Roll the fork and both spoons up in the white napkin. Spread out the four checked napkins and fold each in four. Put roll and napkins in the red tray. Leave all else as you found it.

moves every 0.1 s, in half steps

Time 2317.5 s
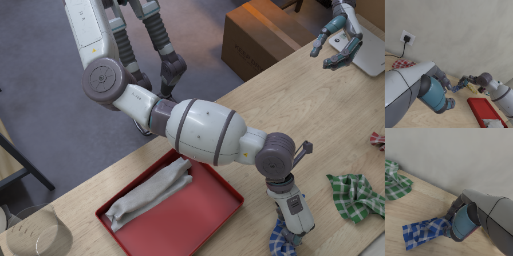C561 R560729304500600500541500409017t522537653i530574655m506575654e445674378 L589682410430541442436500577024t522464653i530420654m506420654e605669577

Rt500504500i500494500m500495500
Rt500504500i500494500m500495500
Rt500504500i500494500m500495500
Rt500504500i500493499m500495500
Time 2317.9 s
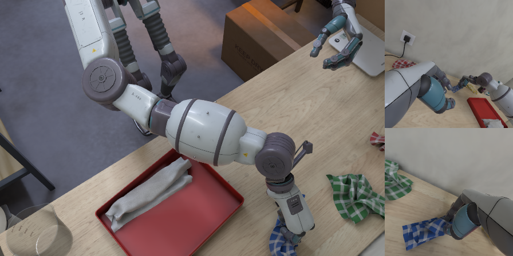C561 R560729304500600500541500409006t522542653i530567655m506569655e445674378 L589682410430541442436500577024t522464653i530420654m506420654e605669577

Rt499504500i500494499m500495500
Rt499504500m500495500
Rt500505500m500495500
Rt500506500
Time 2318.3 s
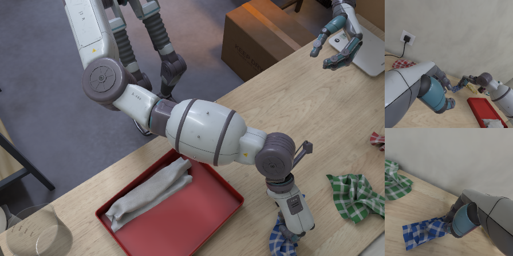C561 R560729304500600500541500409000t521544654i530563655m506563655e445674378 L589682410430541442436500577024t522464653i530420654m506420654e605669577

Rt500508498i500494498m500497498
Rt502521493i499486494m500493496
Rt503533486i498478490m501489494
Rt504536484i498475488m501490495
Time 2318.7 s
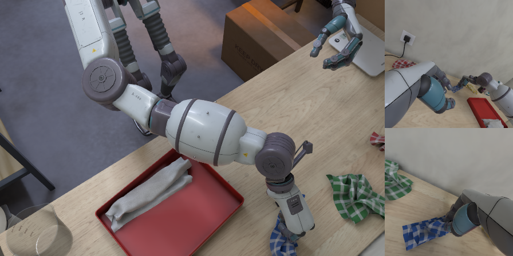C561 R560729304500600500541500409000t521546654i530563655m506559653e445674378 L589682410430541442436500577024t522464653i530420654m506420654e605669577

hold
hold
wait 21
R500476504
R499448506500498500500e491474491
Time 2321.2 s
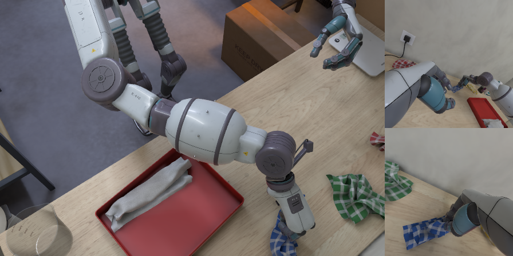C561 R560726304500600500541500409000t521547653i531563655m506558653e445674378 L589682410430541442436500577024t522464653i530420654m506420654e605669577

R501420510500496498500e487462487
R501408514500494500500e489458487
R500402518500492500500e487460487
R500402518502492500500e491458489
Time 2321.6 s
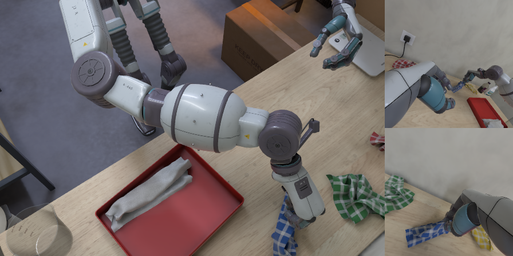C561 R561706307500600499545499411000t521547653i531563655m506558653e442666375 L589682410430541442436500577024t522464653i530420654m506420654e605668577

R500406520502494500500e493460491
R498410522500494502500e495460491
R495416528500494502500e493464491 L500500500
R497412530502494500500e493462493
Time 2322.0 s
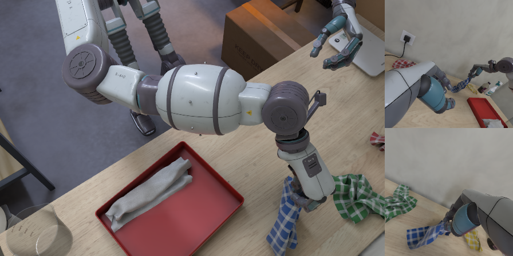C561 R560688312500600499549499413000t521547653i531563655m506558653e440658373 L589682410430541442436500577024t522464653i530420654m506420654e605669577

R495412534502494500500e495460493
R494412538502492500500
R494418542500492500500
R492420543500494500500
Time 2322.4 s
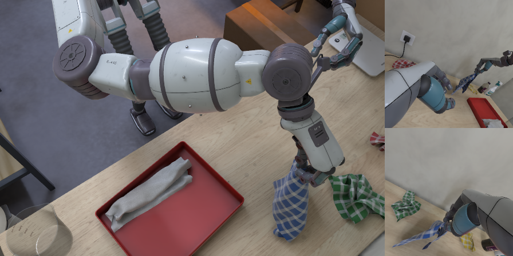C561 R559672319500600499553499415000t521547653i531563655m506558653e438650372 L589682410430541442436500577024t522464653i530420654m506420654e605668577

R490426545502494502500
R488430547502492502500e488466497
R487438549502492500500e484472497
R485444553502492500500e482478496
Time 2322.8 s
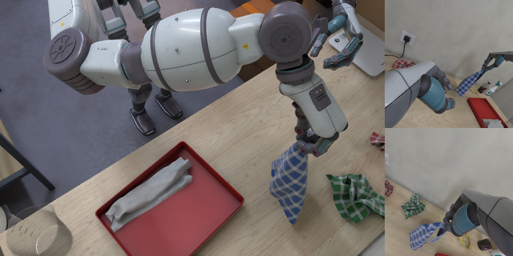C561 R557657329500600499557499418000t521547653i531563655m506558653e435644371 L589682410430541442436500577024t522464653i530420654m506420654e605668577

R480452562502490502500e482486496
R473454572500488502500e476486494
R468456583500488500500e467488493
R463460591502486500500e469490493
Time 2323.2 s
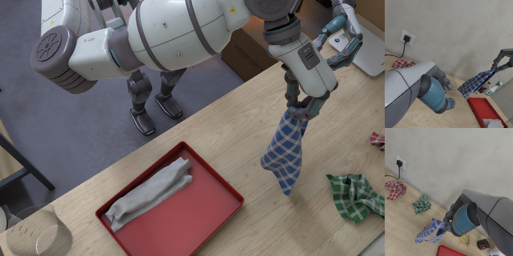C561 R551646347501600498564498424000t521547653i531563655m506558653e430641369 L589682410430541442436500577024t522464653i530420654m506420654e605668577

R462460589502486502500e472490495
R464468583502488502500e478492496
R471478570504490502500e480494496
R477488552504492502500 Le502494500
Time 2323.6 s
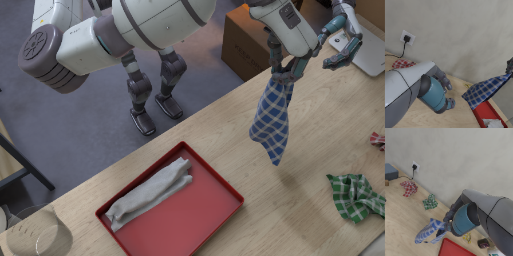C561 R544641362500600499570499429000t521547653i531563655m506558653e424640368 L588682410430541442436500577024t522464653i530420654m506420654e605669577

R489490527
hold
R500504500
hold
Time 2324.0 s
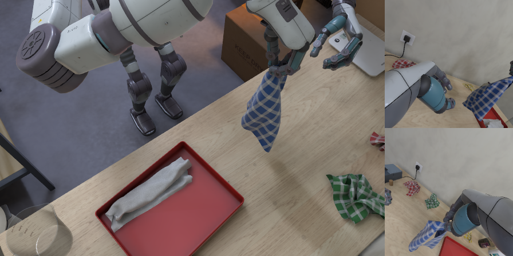C561 R543640365500600500571500430000t521547653i531563655m506558653e424639368 L589682410430541442436500577024t522464653i530420654m506420654e605667577

hold
hold
hold
hold
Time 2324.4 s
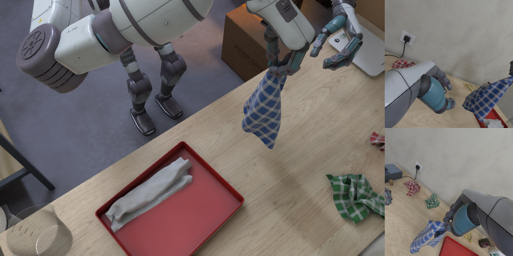C561 R543640365500600500571500430000t521547653i531563655m506558653e424639368 L589682410430541442436500577024t522464653i530420654m506420654e605667577

hold
hold
hold
hold
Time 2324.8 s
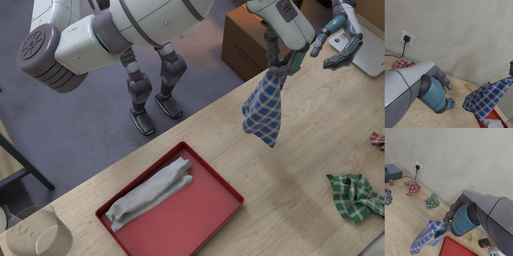C561 R543640365500600500571500430000t521547653i531563655m506558653e424639368 L589682410430541442436500577024t522464653i530420654m506420654e605667577

hold
hold
hold
hold
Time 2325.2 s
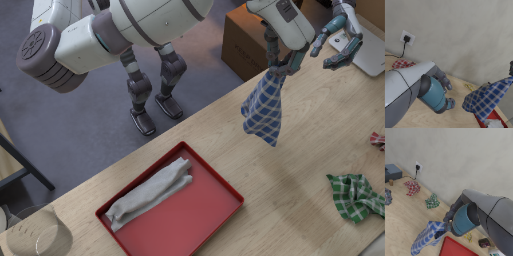C561 R543640365500600500571500430000t521547653i531563655m506558653e424639368 L589682410430541442436500577024t522464653i530420654m506420654e605667577

hold
hold
hold
hold
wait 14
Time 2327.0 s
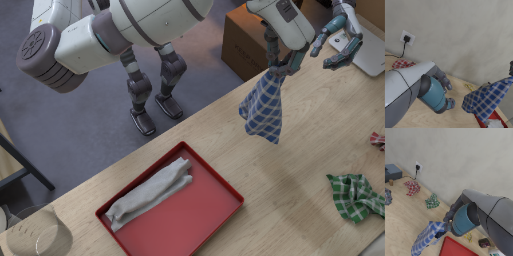C561 R543640365500600500571500430000t521547653i531563655m506558653e424639368 L589682410430541442436500577024t522464653i530420654m506420654e605667577

hold
hold
hold
hold
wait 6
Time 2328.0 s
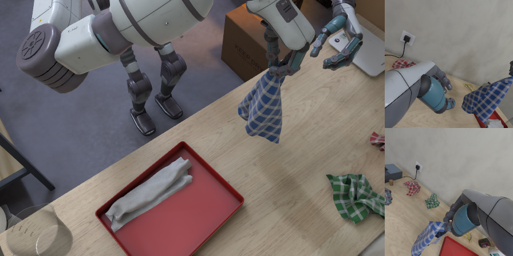C561 R543640365500600500571500430000t521547653i531563655m506558653e424639368 L589682410430541442436500577024t522464653i530420654m506420654e605667577

hold
hold
hold
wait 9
R500496500500492500500 L491502493
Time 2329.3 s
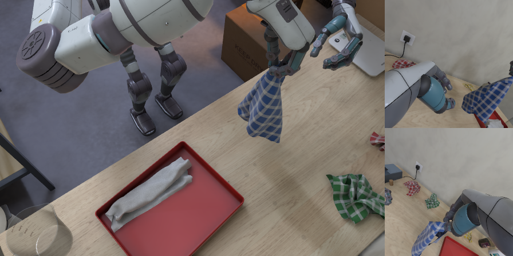C561 R543640365500600500572500430000t521547653i531563655m506558653e424639368 L589682410430541442436500577024t522464653i530420654m506420654e605667577

R500494500500486500500 L481504484500502500500
R500494498500480500500 L470506477
R502494496500476498500 L464508473500502500500
R502492496500472498500 L459508468500504500500
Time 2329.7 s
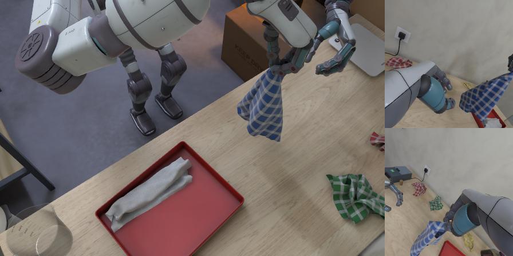C561 R543638365500600500582500442000t521548653i531563655m506558653e423640368 L582684405429541443438500578024t522464653i530420654m506420654e606669573

R500490496500468500500 L455510464500504500500
R500490496500466500500 L451510461500504500500
R502490496500466498500 L449512461500504502500
R502490496500466498500 L449512461500504502500e502514454
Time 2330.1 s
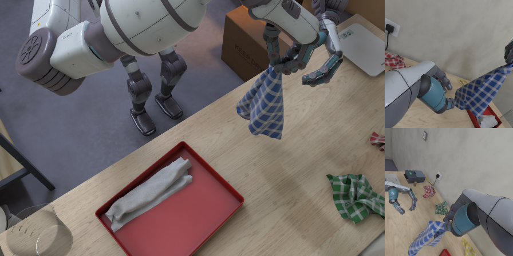C561 R544636365500600499593499464000t521547653i531563655m506558653e422642368 L571686397427540445440499580024t522464653i530420654m506420654e606673564

R502490496502464500500 L450512459500504500500
R502490496502466500500 L453508461500504500500
R502490496500468500500 L455510464500504500500
R502492498500472500500 L461508468500504500500
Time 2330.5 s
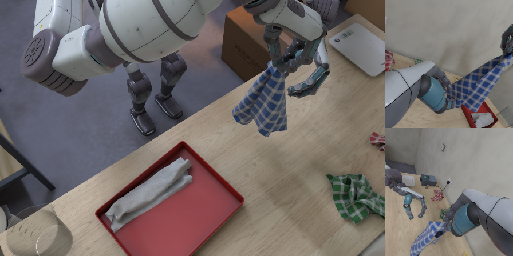C561 R544634364500600500599500485000t521547653i531564655m506558653e424642368 L563688390425540447442499582024t522464653i530420654m506420654e606677554

R502492498500476500500 L464508473
R500496500502480500500 L472506479500502500500
R500496500502484500500 L477504484
R500498498500492500500 L489502491
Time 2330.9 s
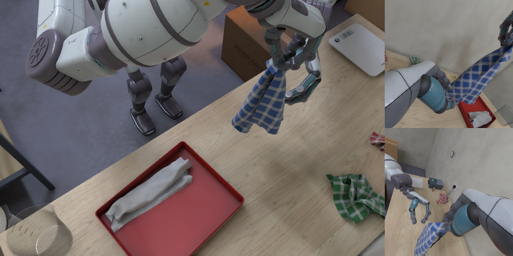C561 R544633364500600500600500501000t521547653i531564655m506558653e426643369 L556689386424541449444499583024t522464653i530420654m506420654e605680548

Re498492500
hold
R500498502
hold
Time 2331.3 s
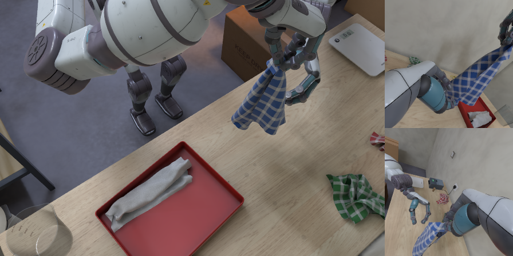C561 R544633364500600500600500502000t521547653i531564655m506558653e426642369 L556689385424540449444499583024t522464653i530420654m506420654e605680548

hold
hold
hold
hold
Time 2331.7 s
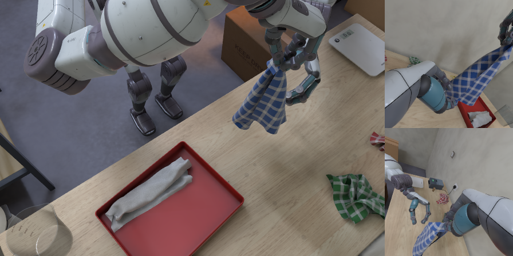C561 R544633364500600500600500502000t520548653i531564655m506558653e426642369 L556689385424540449444499583024t522464653i530420654m506420654e605680548

hold
hold
hold
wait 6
L494500495
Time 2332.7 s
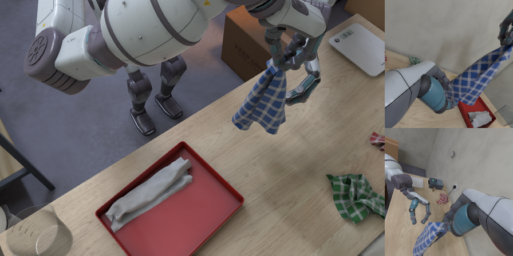C561 R544633364500600500600500502000t520548653i531564655m506558653e426642369 L556689385424540449444499583024t522464653i530420654m506420654e605680548

L489502491500502500500
L481504486
L478504482e498506478
L474504479
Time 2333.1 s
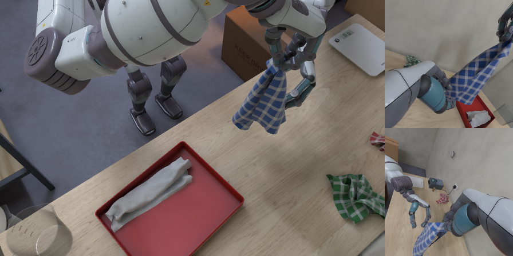C561 R544633364500600500600500502000t520548653i531564655m506558653e426642369 L552690382424540450445499583024t522464653i530420654m506420654e605682544

L474504477500502500500
L472508477
L470506477500502500500
L470508477
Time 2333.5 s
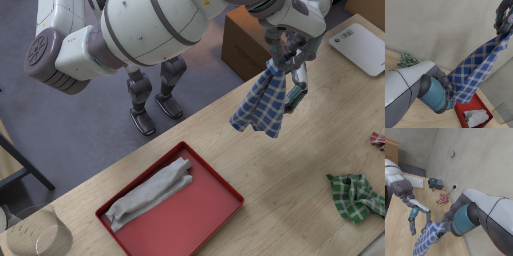C561 R544633364500600500600500502000t520548653i531564655m506558653e426642369 L546691378423540451446499584024t522464653i530420654m506420654e603685538

L472504477498502500500
L476504480
L478504482
L481504486
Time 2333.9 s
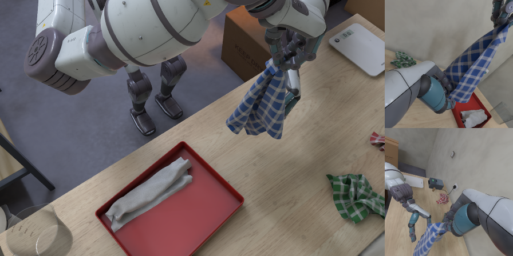C561 R544633364500600500600500502000t520548653i531564655m506558653e426642369 L540692373423540451447500585024t522464653i530420654m506420654e601688532

L487502491e499498488
L492502495e501494494
Le500496498
hold
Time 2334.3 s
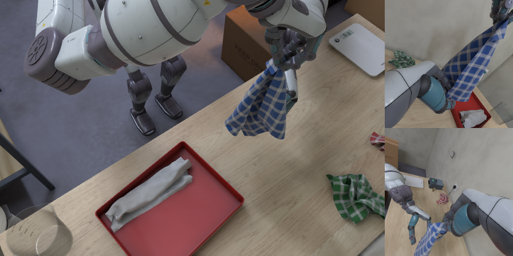C561 R544633364500600500600500502000t520548653i531564655m506558653e426642369 L539692373423540451447500585024t522464653i530420654m506420654e601688531

hold
hold
hold
hold
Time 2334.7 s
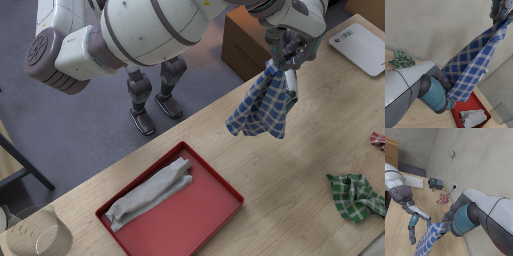C561 R544633364500600500600500502000t520548653i531564655m506558653e426642369 L539692373423540451447500585024t522464653i530420654m506420654e601688531

hold
hold
hold
hold
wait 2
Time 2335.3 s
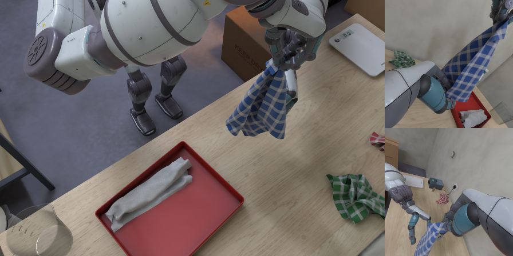C561 R544633364500600500600500502000t520548653i531563655m506558653e426642369 L539692373423540451447500585024t522464653i530420654m506420654e601688531

hold
hold
hold
hold
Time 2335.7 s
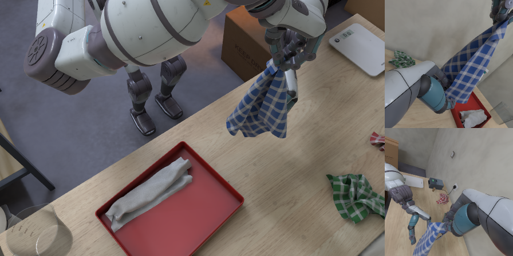C561 R544633364500600500600500502000t520548653i531563655m506558653e426642369 L539692373423540451447500585024t522464653i530420654m506420654e601688531

hold
hold
hold
hold
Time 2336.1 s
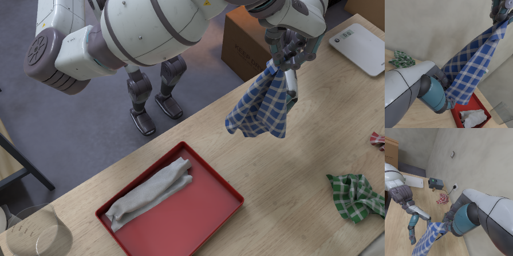C561 R544633364500600500600500502000t520548653i531563655m506558653e426642369 L539692373423540451447500585024t522464653i530420654m506420654e601688531

hold
hold
hold
hold
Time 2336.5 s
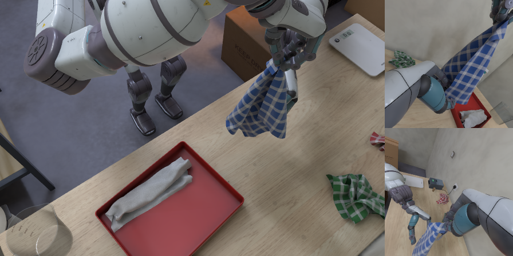C561 R544633364500600500600500502000t520548653i531563655m506558653e426642369 L539692373423540451447500585024t522464653i530420654m506420654e601688531

hold
hold
hold
hold
hold
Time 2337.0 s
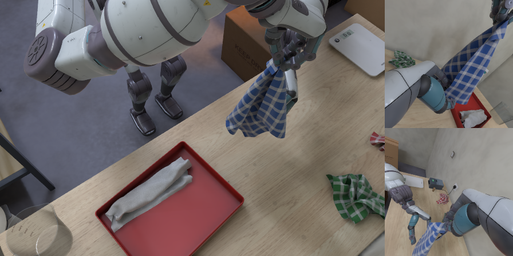C561 R544633364500600500600500502000t520548653i531563655m506558653e426642369 L539692373423540451447500585024t522464653i530420654m506420654e601688531

hold
hold
hold
hold
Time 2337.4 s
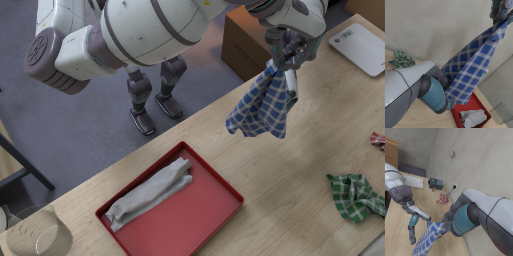C561 R544633364500600500600500502000t520548653i531563655m506558653e426642369 L539692373423540451447500585024t522464653i530420654m506420654e601688531

hold
hold
hold
hold
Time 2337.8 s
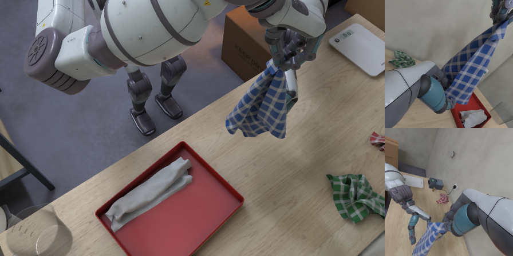C561 R544633364500600500600500502000t520548653i531563655m506558653e426642369 L539692373423540451447500585024t522464653i530420654m506420654e601688531

hold
hold
hold
hold
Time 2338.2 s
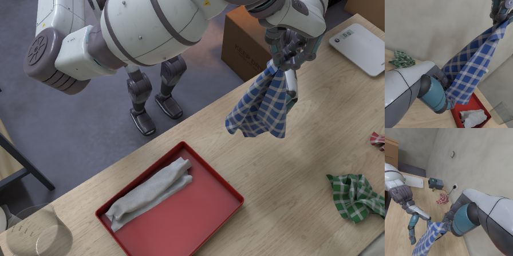C561 R544633364500600500600500502000t520548653i531564655m506558653e426642369 L539692373423540451447500585024t522464653i530420654m506420654e601688531

hold
hold
hold
L496500496
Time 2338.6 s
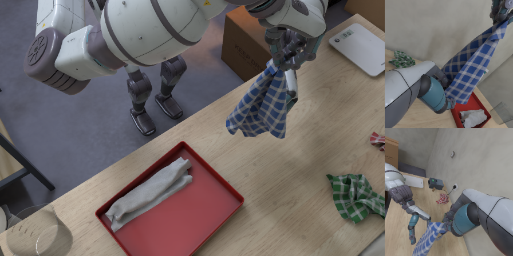C561 R544633364500600500600500502000t520548653i531563655m506558653e426642369 L539692372423540451447500584024t522464653i530420654m506420654e601688531

L493502491
L489502487
L491502487
L493502493
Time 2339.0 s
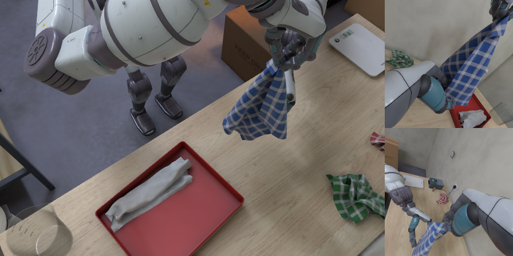C561 R544633364500600500600500502000t520548653i531563655m506558653e426642369 L537693370423540451447500585024t522464653i530420654m506420654e600689528

L498502498
L500500500
hold
hold
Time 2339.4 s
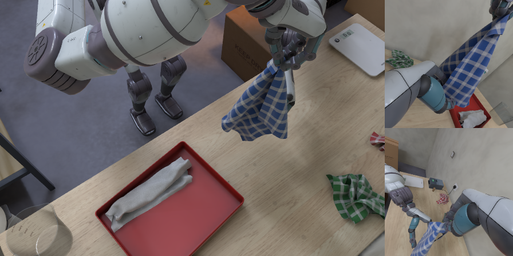C561 R544633364500600500600500502000t520548653i531563655m506558653e426642369 L537693370423540451447500585024t522464653i530420654m506420654e600689528

Lt500498500m500501500
Lt500495500i500504500m500504500
Lt500495500m500505500
Lt500495500i500504500m500505500
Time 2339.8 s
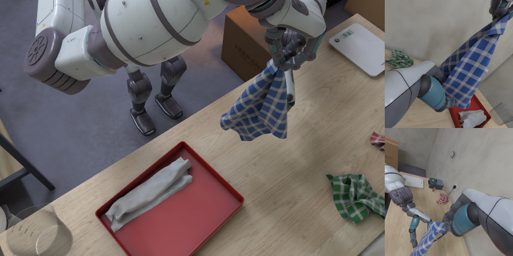C561 R544633364500600500600500502000t520548653i531563655m506558653e426642369 L537693370423540451447500585016t522460653i530423654m506424654e600689528

Lt500495500i500505500m500505500
Lt500495500m500505500
Lt500495500i500505500m500505500
Lt500495500i500505500m500505500
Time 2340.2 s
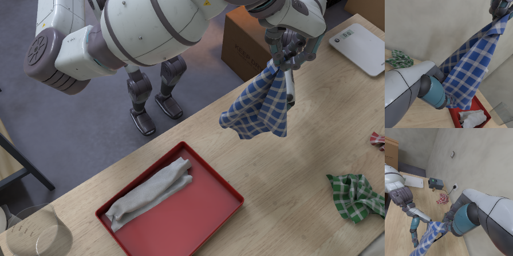C561 R544633364500600500600500502000t520548653i531563655m506558653e426642369 L537693370423540451447500585004t522454653i530428655m506430655e600689528

Lt500495500i500505500m500505500
Lt499495500i500505500m500505500
Lt499495500i500505500m500505500
Lt500494500i500506500m500506500
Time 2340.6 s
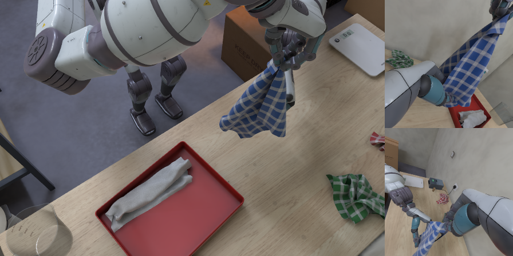C561 R544633364500600500600500502000t520548653i531563655m506558653e426642369 L537693370423540451447500585000t521451654i530433656m506435655e600689528

Lt500493499i500507499
Lt501486495i499510496m500505497
Lt503471489i499519492m501510495
Lt505460482i498526488m501513493
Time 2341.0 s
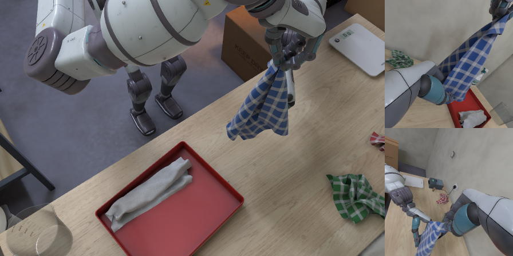C561 R544633364500600500600500502000t520548653i531563655m506558653e426642369 L537693370423540451447500584000t520450654i530434655m506438655e600689528

hold
L500502500502502500500m502513493
hold
L500500500
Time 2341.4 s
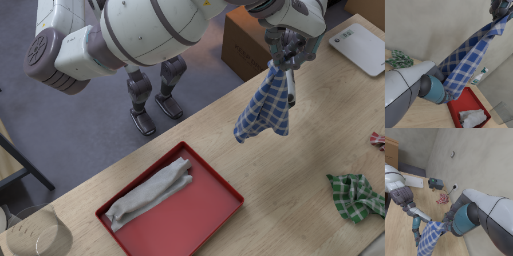C561 R544633364500600500600500502000t520548653i531563655m506558653e426642369 L537693370422541452447500585000t519447654i531437655m506438655e600688528

hold
hold
hold
hold
